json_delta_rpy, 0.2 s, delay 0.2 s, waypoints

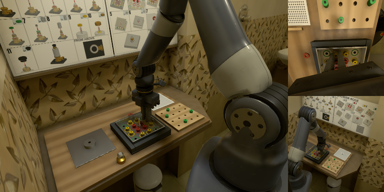R 428 -144 59, -1 0 -100, -98 20 1, 12. Base. Camera 109 390 492, 46 -75 -47, -87 -50 -5

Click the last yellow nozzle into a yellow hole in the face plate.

{"arm": {"position": {"x": -0.6, "y": 1.1, "z": -10.8}, "rotation": {"roll": 0.1, "pitch": -0.1, "yaw": 0.5}, "grip": 0.00}, "base": {"forward": 0.0, "left": 0.4, "turn_left": 0.0}}
